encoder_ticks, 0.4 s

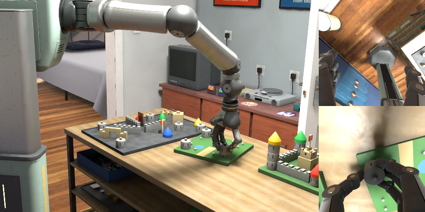R joints 86 114 -123 80 -53 11 7, 121 -733 62, 4 4 -100, 63 78 5, 33, tips 0 -22 144, 23 16 145, 0 29 147, -23 15 145. L joints 143 38 -130 107 -76 36 -121, 500 252 424, 0 0 -100, 0 -100 0, 126, tips 0 76 145, 23 -74 147, 0 -74 147, -23 -74 147. Torso joints 855. Base. Camera -1348 -641 613, 96 10 -26, 11 -99 1
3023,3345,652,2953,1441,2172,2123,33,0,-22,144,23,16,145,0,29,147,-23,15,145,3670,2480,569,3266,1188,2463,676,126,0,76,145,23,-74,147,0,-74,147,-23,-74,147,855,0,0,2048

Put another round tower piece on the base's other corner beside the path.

3028,3347,645,2955,1449,2172,2128,19,0,1,135,23,9,142,0,5,139,-23,7,142,3670,2480,569,3266,1188,2463,676,126,0,76,145,23,-74,147,0,-74,147,-23,-74,147,855,0,0,2048
